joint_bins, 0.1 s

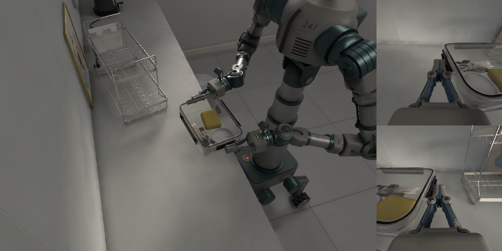R joints -11 29 -40 126 -62 -43 -106, 416 -120 940, 99 13 -8, 13 -99 0, 0. L joints -21 27 -24 127 -59 -28 -108, 416 172 939, 99 -13 -6, -13 -99 1, 0. Torso joints 426. Base. Camera 805 681 1778, -27 -60 -75, -91 41 0

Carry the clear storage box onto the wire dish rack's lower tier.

128 128 128 128 128 128 128 0 128 128 128 128 128 128 128 0 128 127 125 128
